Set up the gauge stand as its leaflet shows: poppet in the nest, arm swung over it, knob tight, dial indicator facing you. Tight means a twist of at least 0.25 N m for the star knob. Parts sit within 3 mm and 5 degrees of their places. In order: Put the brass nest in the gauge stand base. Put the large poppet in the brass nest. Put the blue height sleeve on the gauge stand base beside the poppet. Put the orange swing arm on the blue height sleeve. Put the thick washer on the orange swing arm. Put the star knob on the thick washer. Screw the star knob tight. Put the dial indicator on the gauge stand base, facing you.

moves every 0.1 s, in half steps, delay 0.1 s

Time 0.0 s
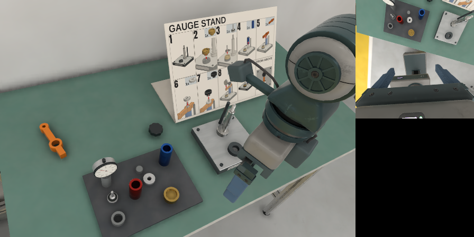C550 R545595302501600500566500575110e606525240

hold
B505500502
B517500506
B533500513
B546501518
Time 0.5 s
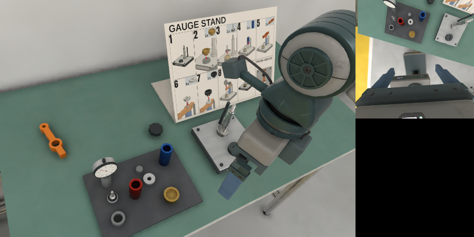C550 R539595305500600500565500576110e600525244

B553501522
B554501521
B549501519
B539501515
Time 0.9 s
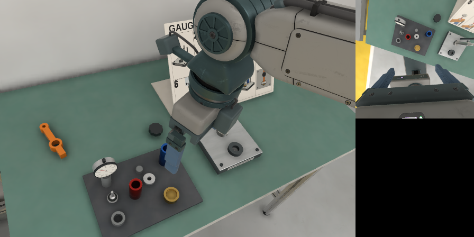C550 R517595315501600500560500580110e582525257

B525500509
hold
hold
hold
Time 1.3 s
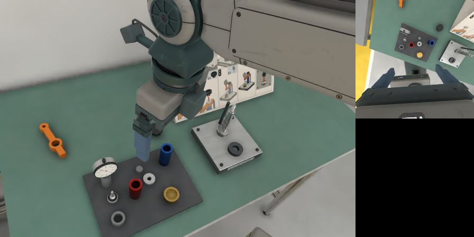C550 R511595317501600500558500581110e577525261

hold
hold
hold
R508518501500502500500
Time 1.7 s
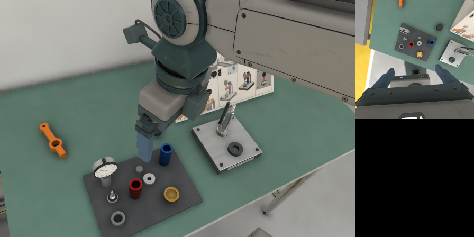C550 R511595317501600500558500581110e577525261

R512542503500504503460
R515566504500508503460
R516584505500510500460
R515594504500512500481
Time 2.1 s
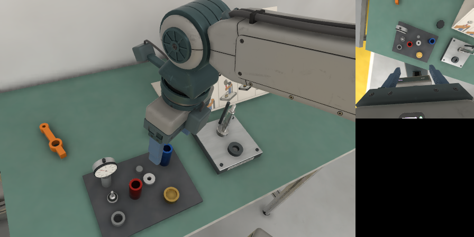C550 R514608317500600500563500578068e577525262

R514598505500514500500
R514598502500516500500
R512600503500516500500
R512600503502514499500
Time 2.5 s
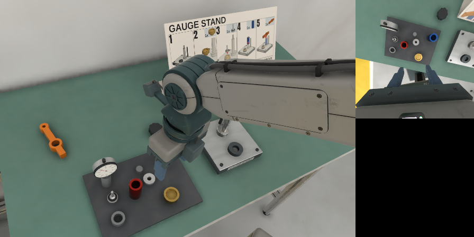C550 R517630318500600499571500570058e572525268

R512598503503514500500
R510594503501512502500
R510588503500510500500
R508572501500508500500
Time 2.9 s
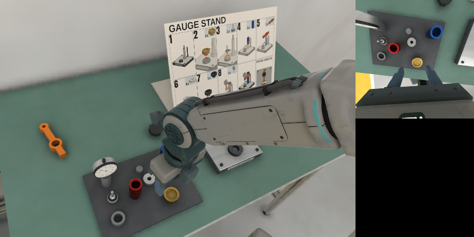C550 R520651319500600500577500564058e564528278

R506552501
R503526500
R500506500500502500500
hold
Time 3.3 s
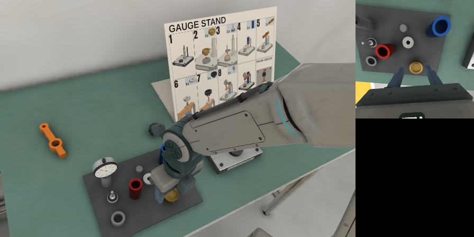C550 R520658319500600500578500562058e560529283

hold
R504514502
R508528501
R507530500
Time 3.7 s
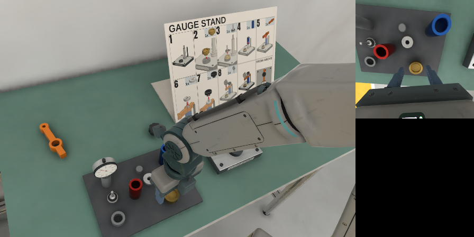C550 R521660319500600500579500562058e558530285

R503524500
R500514500
hold
hold
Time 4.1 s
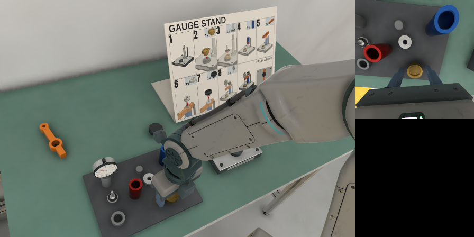C550 R522664319500600500579500562058e556531287

R500500500500500500460
R500500500500500500460
R500500500500500500460
hold
